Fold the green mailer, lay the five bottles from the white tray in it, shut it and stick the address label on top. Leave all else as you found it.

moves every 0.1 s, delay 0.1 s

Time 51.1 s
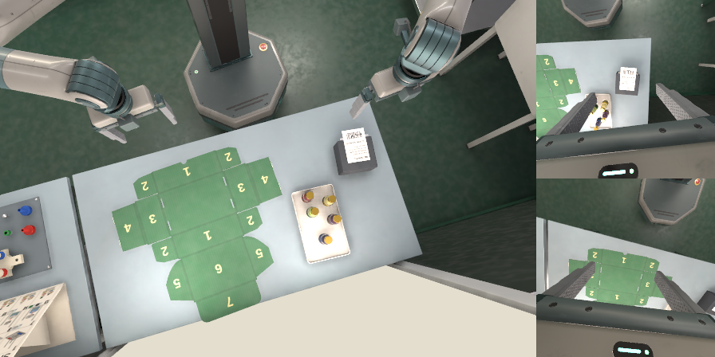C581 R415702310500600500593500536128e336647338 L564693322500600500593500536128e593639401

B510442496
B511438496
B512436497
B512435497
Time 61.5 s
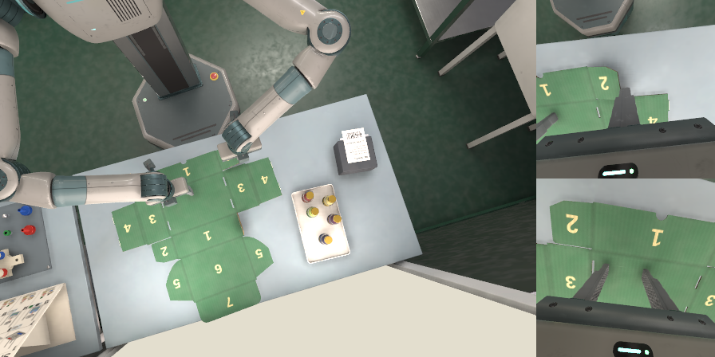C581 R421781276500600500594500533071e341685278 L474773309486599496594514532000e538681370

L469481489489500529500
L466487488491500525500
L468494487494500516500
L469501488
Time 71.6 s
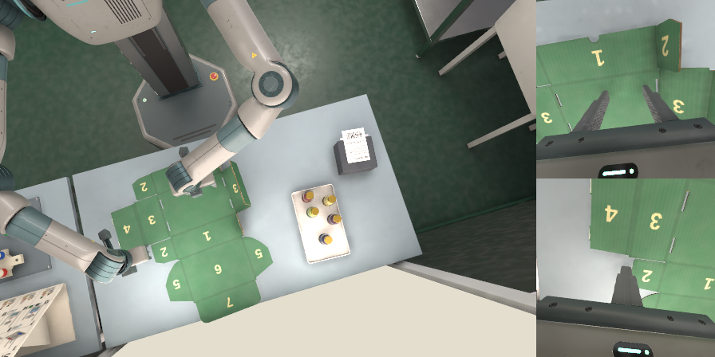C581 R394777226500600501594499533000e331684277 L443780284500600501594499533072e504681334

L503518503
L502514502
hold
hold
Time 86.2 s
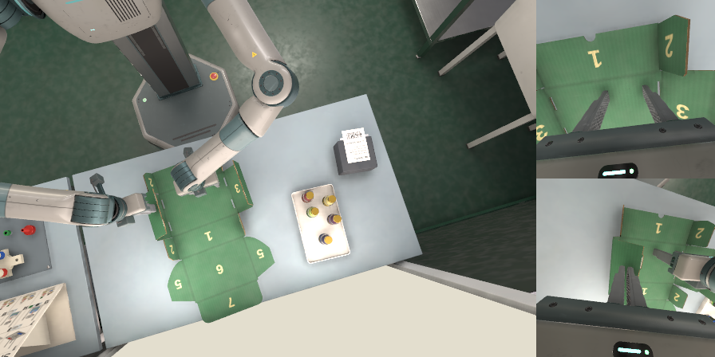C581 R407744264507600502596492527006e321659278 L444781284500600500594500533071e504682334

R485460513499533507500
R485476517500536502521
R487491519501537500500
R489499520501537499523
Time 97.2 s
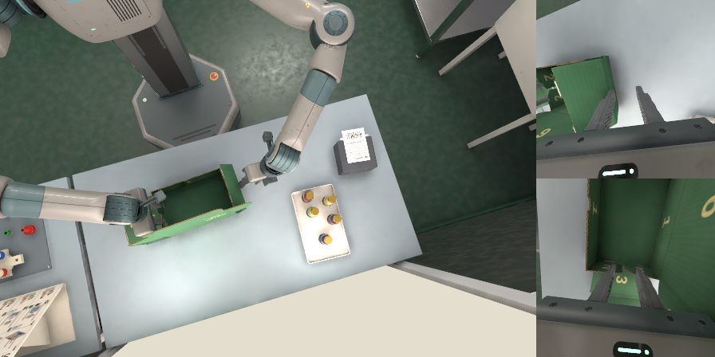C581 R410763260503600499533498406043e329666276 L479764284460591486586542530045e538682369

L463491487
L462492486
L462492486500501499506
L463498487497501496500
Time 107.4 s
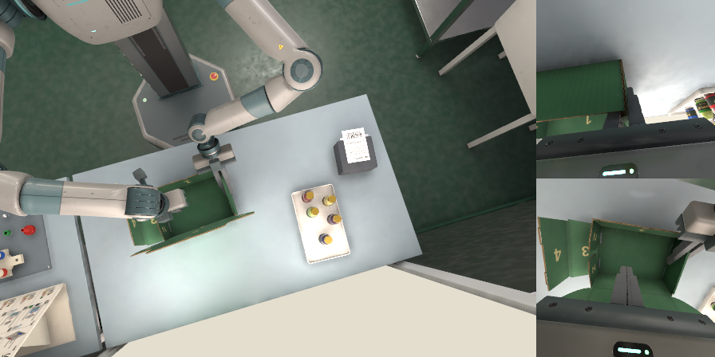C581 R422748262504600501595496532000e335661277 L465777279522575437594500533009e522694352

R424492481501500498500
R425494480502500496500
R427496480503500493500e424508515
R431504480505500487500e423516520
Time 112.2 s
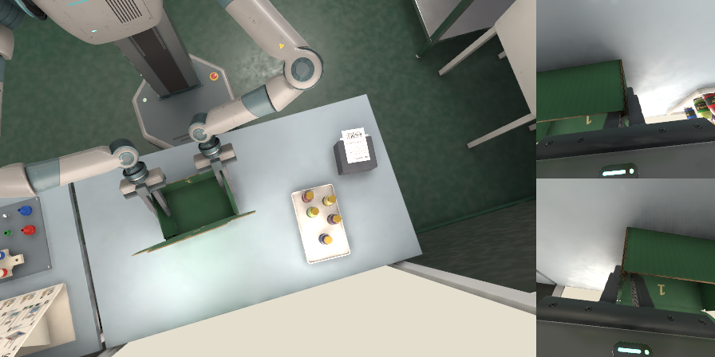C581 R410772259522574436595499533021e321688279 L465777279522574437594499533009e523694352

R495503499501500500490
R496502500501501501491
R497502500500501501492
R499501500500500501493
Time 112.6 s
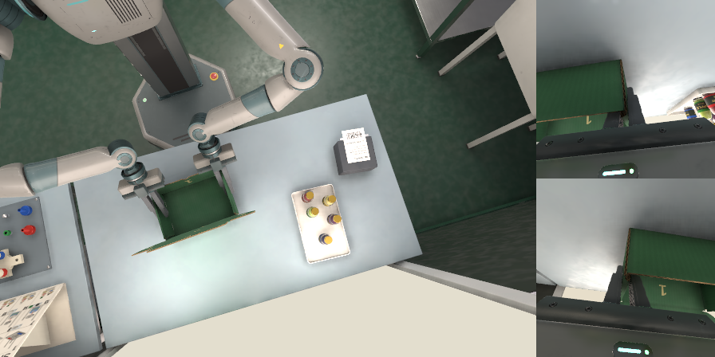C581 R409773259522574437595499532013e320688279 L465776279522574437594499533009e522694352

hold
hold
R500501501
R500501501500501501497
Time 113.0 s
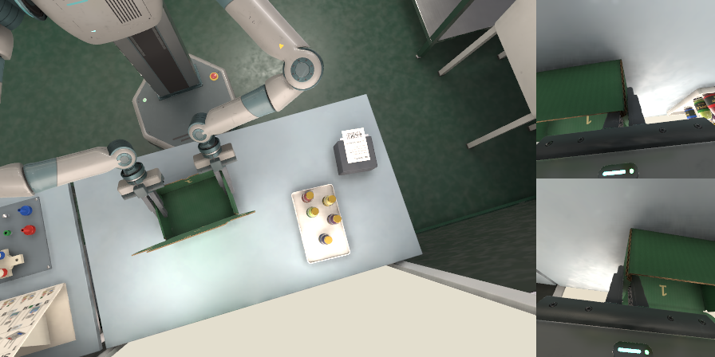C581 R409773259523574437594499533009e320688279 L465776279523574437594499533009e522694352

R500501501500501501497 L498498501500500501521
hold
hold
R499501500 L500500501
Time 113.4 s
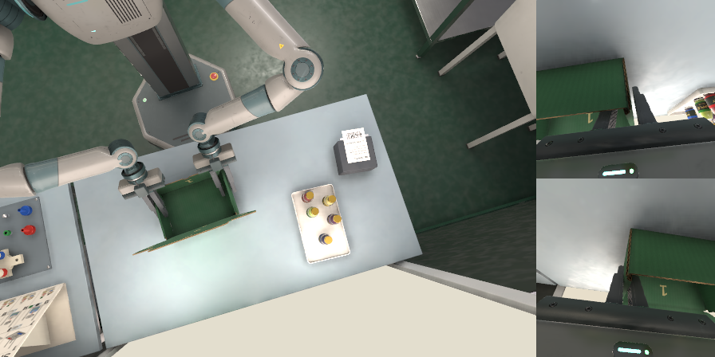C581 R409773259522574437595500532009e321688279 L465776279522574437595500533030e523694352

L501497500502500500500
L502483499512500504500e505489502
L503466497523500507500e508483503
L503454497531500511500e505481500
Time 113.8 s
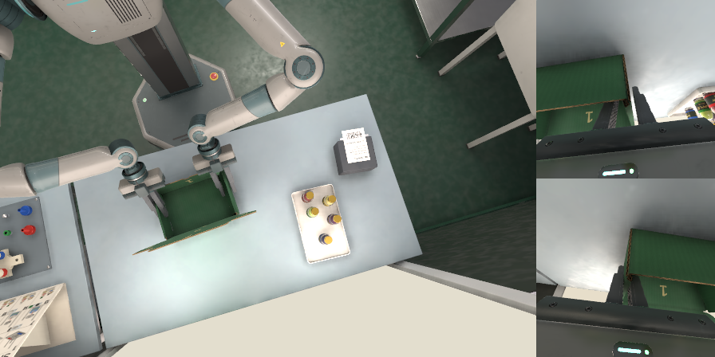C581 R410773259522574437595500532009e321688279 L466772279520582447594499533030e524691353

R498501499500500500500 L498450497533501513492e497473490
L484454491530501513500e482474476
R497501499 L467463485526501513489
L449477478519501512500
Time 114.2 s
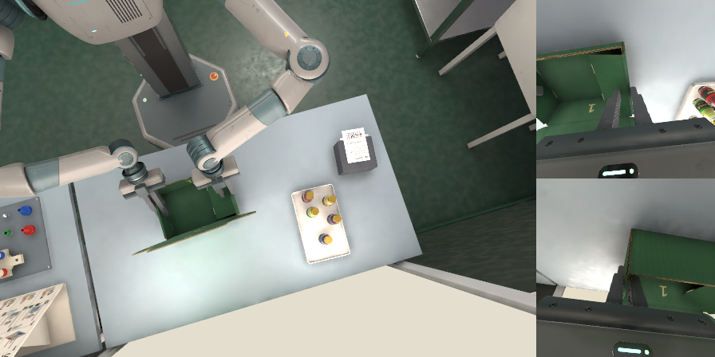C581 R410773259522574436595500532009e321688279 L462756275506598480595501532013e520682346

L440489474513501510493
L436496473509501509500
L435498472506500508495
L435500473504500506500
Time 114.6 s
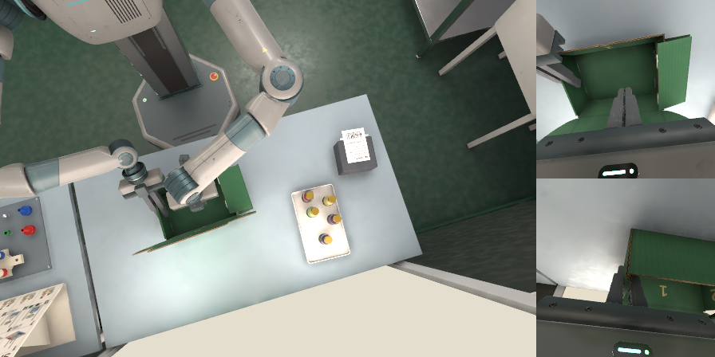C581 R410773259522574436595500532009e321688279 L441753266494600494594507532000e502682333

L436502473502500504500
L436505474501500502500
L440507476500500501500
L458511484
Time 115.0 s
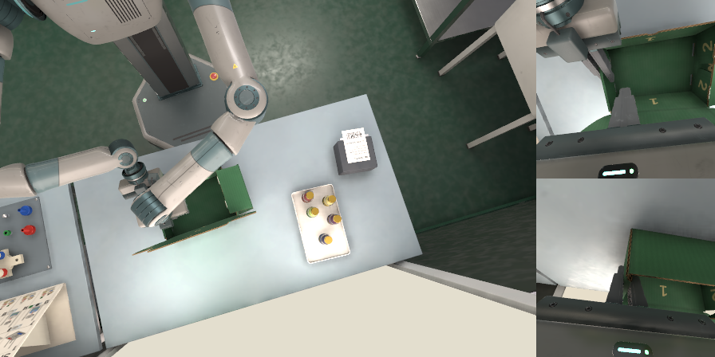C581 R410773259522574436595500532009e321688279 L418755256491600498594510532000e480684323

L479515492
L495517498
L500515501
L501510501
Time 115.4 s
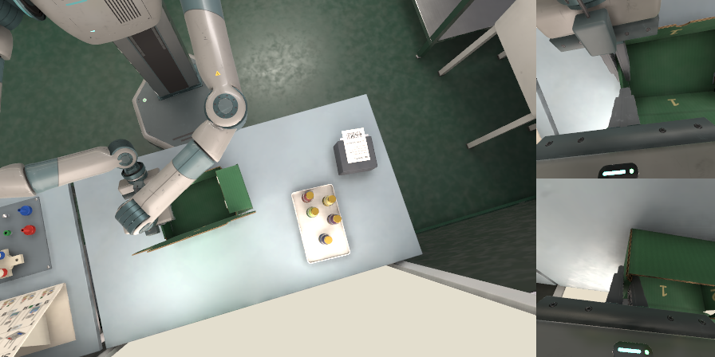C581 R409773259522574436595500532009e321688279 L413760254491600497594510532000e474687321

hold
hold
L500510501
L500514501
L501518501
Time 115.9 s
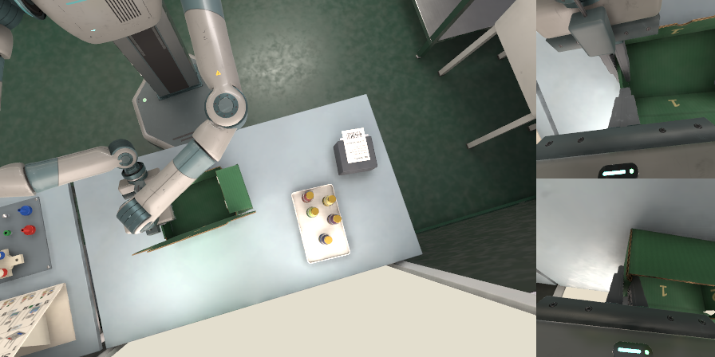C581 R409773259522574437595500532009e321688279 L413760254490599497594510532000e474687321

L501522501
L501522501
R499501500500500500505
L501522501
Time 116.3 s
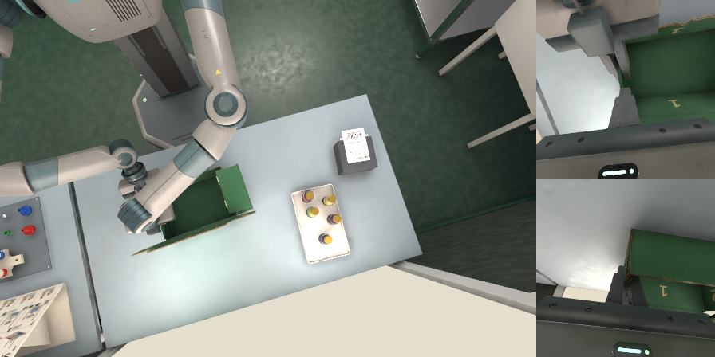C581 R409773259522574437595500532012e321688279 L413761254489599496594511532000e473687322

R499500499
hold
hold
hold
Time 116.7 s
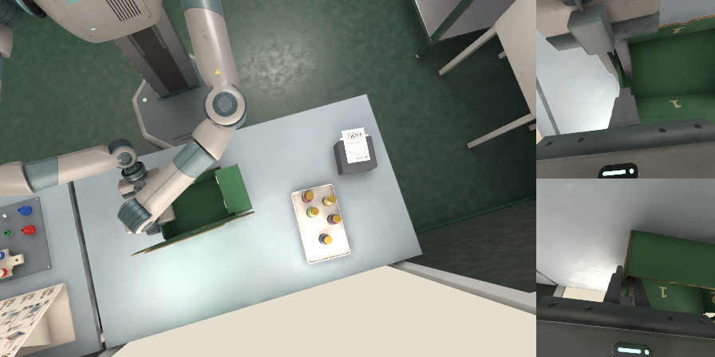C581 R409773259522574436595499532014e320689279 L412761254489599496594512532000e473688322

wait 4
R499499498
R499499497
hold
hold
hold
R499501498500501501486
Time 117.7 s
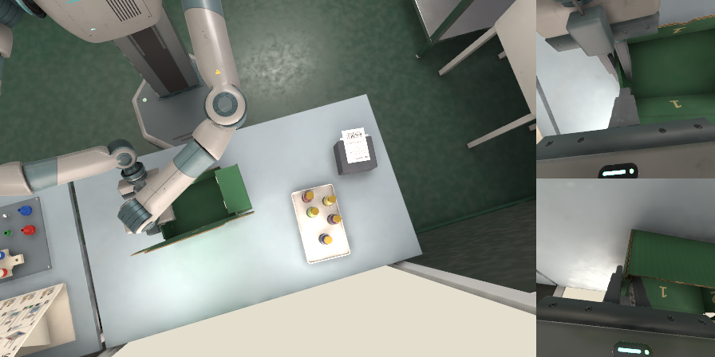C581 R409773259522574437594499533015e320688279 L412761254489599496594512532000e473688322

R499503498 L503522502
R499505498
R499508498500500500500
R499511498
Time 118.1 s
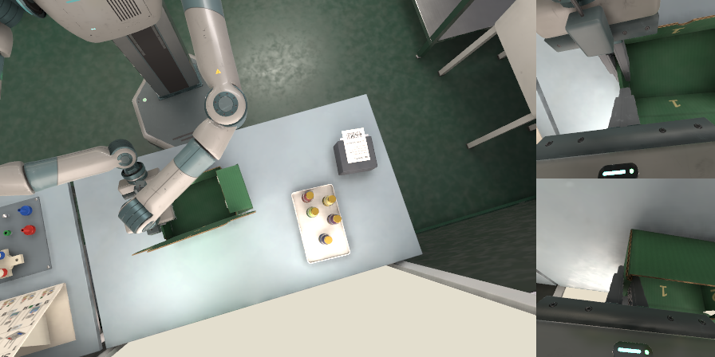C581 R409773259522574437595500532009e320688279 L413761254489599496594512532000e473688322

R499513498
R499513498
hold
R498513498
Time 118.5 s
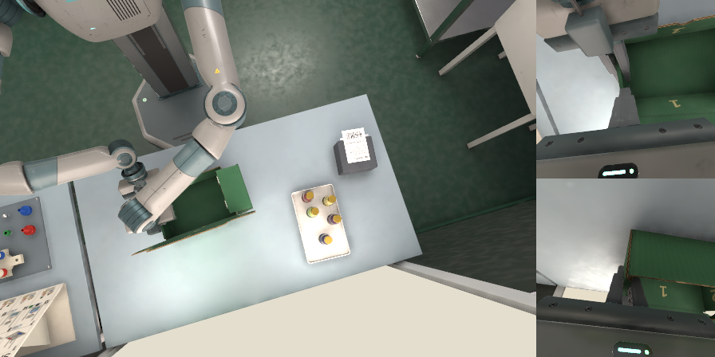C581 R409773259522574437595499533009e320689279 L413761254489599496594511532000e473688321

L500521501
hold
R498513498500500501510
R498513498500500501504
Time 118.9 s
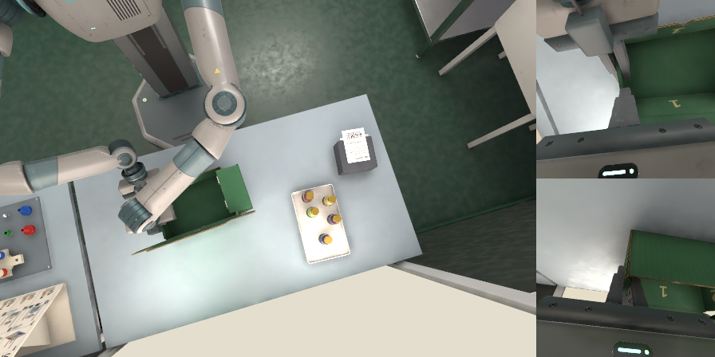C581 R409773259522574437595499533010e320689279 L412761254489599496594511532000e473688321

hold
hold
R500499500
hold
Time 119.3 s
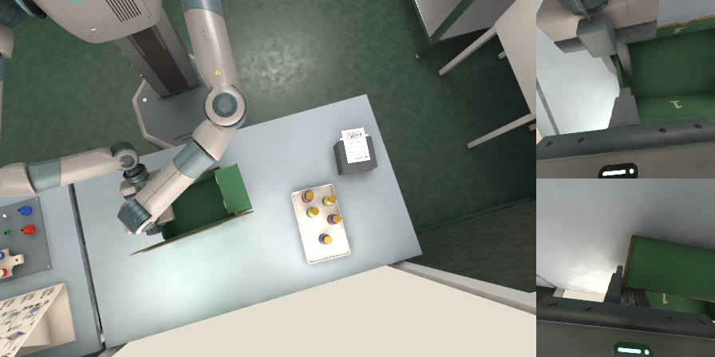C581 R409777258522574437595500533013e321691279 L412761254489599496594512532000e473688321

hold
hold
hold
hold
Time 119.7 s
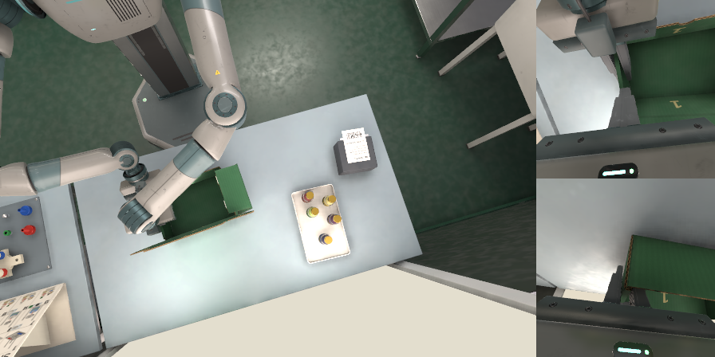C581 R409776258522574437595500533013e321690279 L412761254489599496594511532000e473688321

hold
L502504502
R500501500500500500517 L504489505501499499500
L513475521501494503500
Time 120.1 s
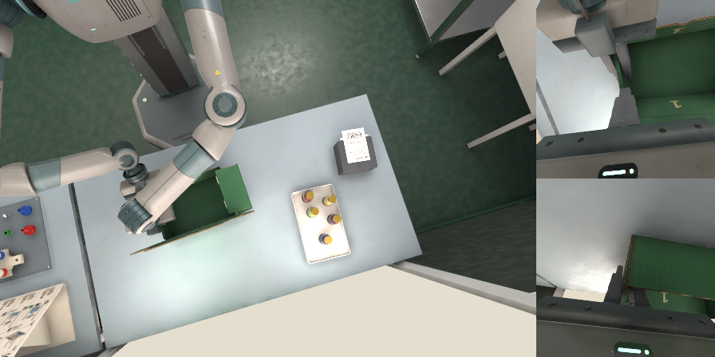C581 R409776258522574437595500533018e321691279 L413761254490599497594511532000e474687322

R499495503 L526464539501488507510
R497476513501500500500 L543463549501482513500
R494456523502501500500e494472496 L554471548502477517511
R489443527504504500500 L562481540503472520500
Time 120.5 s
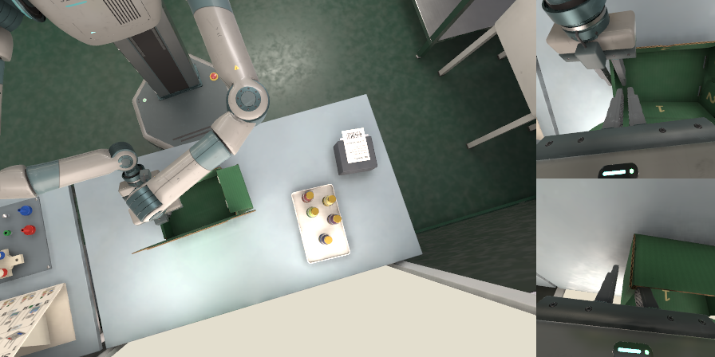C581 R408773260522575437595499533030e319686279 L422751265481598495587519546021e499686332

R485440524506508500500 L565488533504470521513
R478443515510517498500 L567491528504469522500
R473447506513525497500 L567491526504469522510
R470453498515532495500 L568492525504469522500
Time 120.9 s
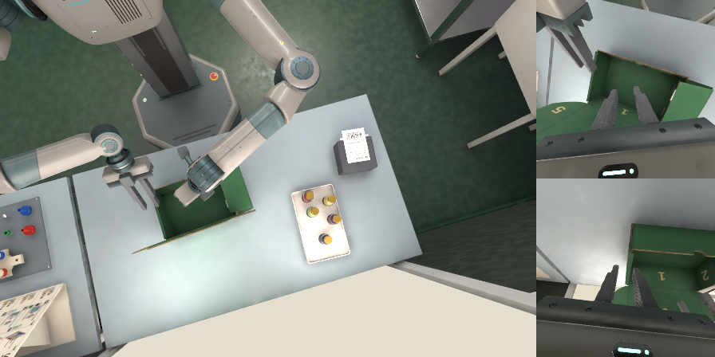C581 R402752267516579441598496520030e315673278 L445746276460591488558535573044e526692355

R470458494516535495500 L570492523503469522505
R473462491517536495500 L572493518503470521500
R476464488517536495504 L574493513503471521500
R485468482517535494500e497482502 L575494508503472520500e524503561
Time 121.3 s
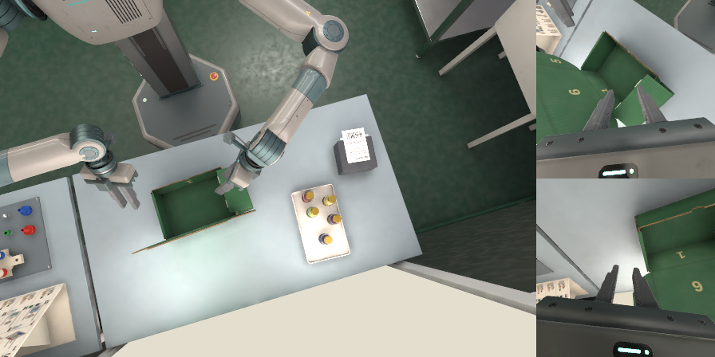C581 R393738265499589455597490478030e310665279 L469744283444579473517542589049e542697382

R494471474517535494508 L577496504503473519500
R506477465517535494500 L578496501502474518500
R516481458517534495505 L578496500502474518500
R522484454517534495500 L577496500502474517500
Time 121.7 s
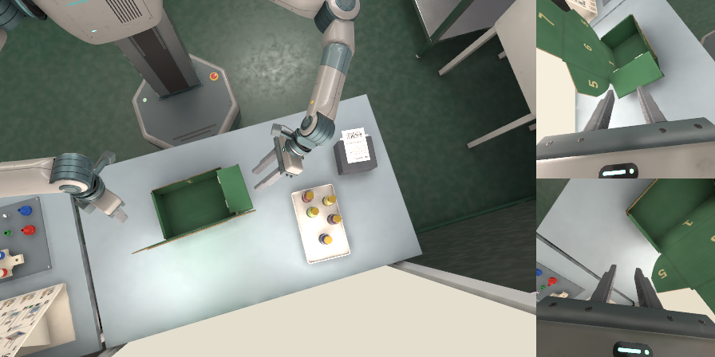C581 R391728255491597477578493438045e314661278 L496742284439566457477538590049e547697400

R524485453516533495506 L576496501502475517500
R523486456515531495500 L571496501502477516500
R521487459513528495500 L565496501502479514500
R518488465511523496500 L562497500502479514500
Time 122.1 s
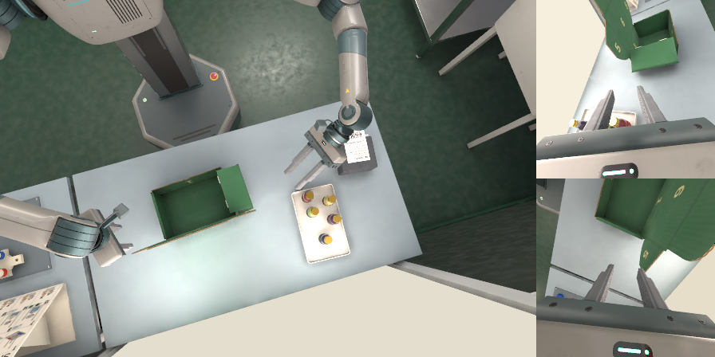C581 R400723239492600502547505412050e331661277 L523741284441555441445527579049e549698409

R511493478506515497500 L567497500502477515500
R504497490 L569502498502474517500
L559515491503472518500
L541524486503474517500e495515492
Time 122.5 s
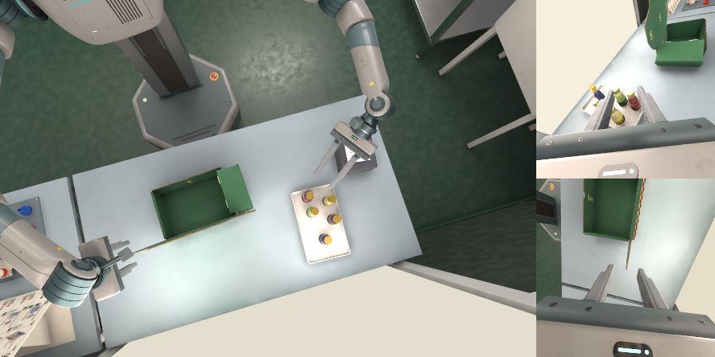C581 R404721231497599511532511406050e339661277 L547741283450547427422512561049e549701412

L521521488502483511500
L509510493500491505500
hold
hold
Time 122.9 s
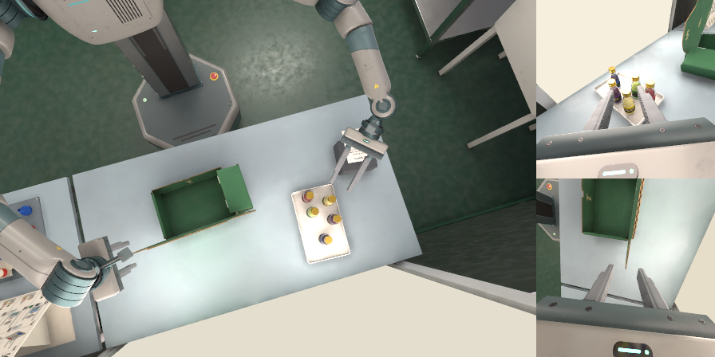C581 R404721231497599510532511406050e339661277 L555748279460542419410500544049e548703411

hold
L498499501
hold
R498499502 L497499500
L496498500
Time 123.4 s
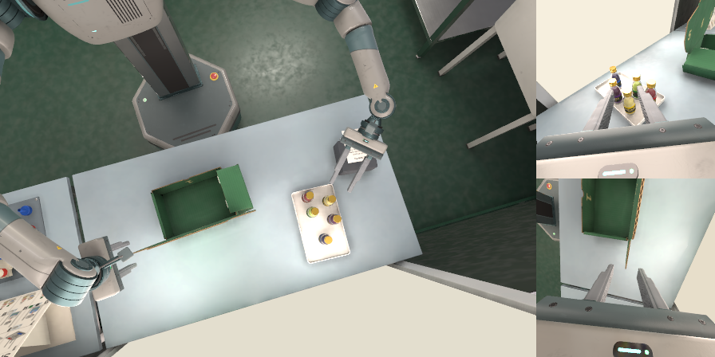C581 R404721231497599510532510406050e339661277 L555748279460542419410500544049e548703411

hold
R498499502
hold
hold
hold
